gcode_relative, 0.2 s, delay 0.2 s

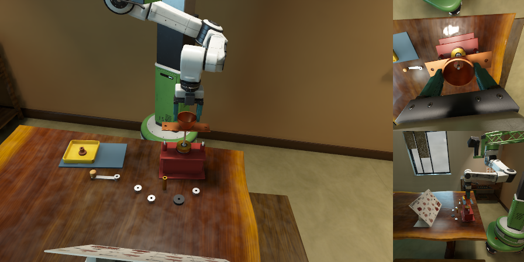R 446 395 265, 0 1 -100, -56 83 1, 72. Base. Camera 1128 752 800, -72 -33 -61, -49 87 11

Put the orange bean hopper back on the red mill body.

G91 G1 X-0.1 Y-0.4 Z-20.4 A0.0 B0.0 C0.0 S62.7
